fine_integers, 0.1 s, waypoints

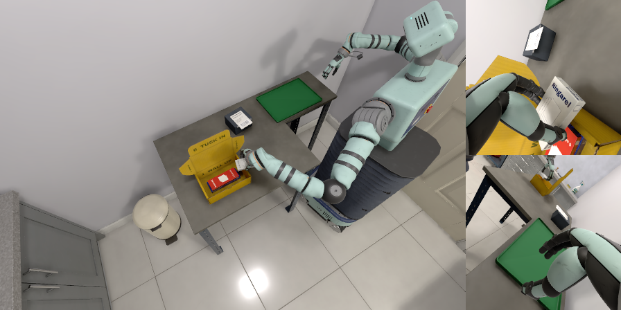R 428 -121 942, 2 14 -99, 17 98 14, 52, tips 12 7 104, 18 71 106, 4 71 105. L 338 620 915, 14 26 -95, -89 46 0, 52, tips 13 -5 105, 18 -69 105, 3 -69 105. Base. Camera -77 962 1852, 44 -29 -85, -65 -76 -7
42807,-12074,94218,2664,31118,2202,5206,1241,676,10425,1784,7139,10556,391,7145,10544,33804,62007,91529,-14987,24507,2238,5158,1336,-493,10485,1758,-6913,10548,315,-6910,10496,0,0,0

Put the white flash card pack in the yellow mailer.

42797,-12153,94209,2662,31115,2211,5238,1244,651,10423,1781,7161,10556,394,7165,10546,34997,68558,91423,-16661,23416,2622,3686,1236,-1593,10485,1761,-6350,10543,322,-6460,10462,90,-34,2
